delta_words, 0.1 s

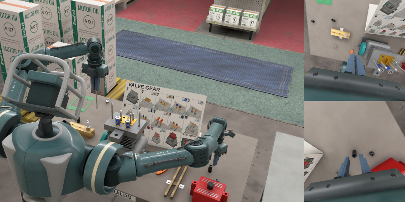R 330 1096 1223, 0 100 0, 60 0 -80, 29. L -220 837 1408, -1 100 0, 92 1 -39, 5. Base. Camera 1165, 3 54 84, 100 -5 0

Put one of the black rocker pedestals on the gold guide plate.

R right 0 L right 42 up 28 near 24 tipaway 0 close 5 B500500500
